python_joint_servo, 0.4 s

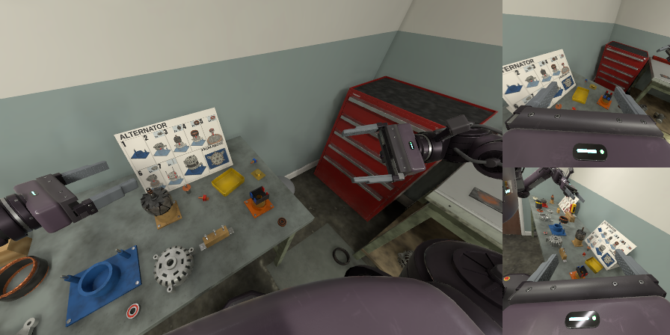R joints 71 128 -80 121 -12 72 -136, 328 -348 379, 36 90 -23, 87 -24 44, 110. L joints -8 49 37 140 -64 10 -97, 429 184 383, 62 -74 -26, -74 -66 9, 110. Torso joints 766. Base. Camera 120 -26 657, 65 -20 -74, -30 -95 0
right.servo_j([1.240, 2.235, -1.395, 2.119, -0.211, 1.258, -2.370])
right.gripper.move(0.110)
left.servo_j([-0.144, 0.854, 0.652, 2.440, -1.117, 0.173, -1.691])
left.gripper.move(0.110)
torso.move(0.766)
base.move(0.000, 0.000, 0.000)

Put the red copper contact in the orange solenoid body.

right.servo_j([1.245, 2.260, -1.402, 2.130, -0.207, 1.272, -2.377])
left.servo_j([-0.157, 0.838, 0.685, 2.463, -1.131, 0.181, -1.684])
base.move(0.030, 0.007, -0.032)
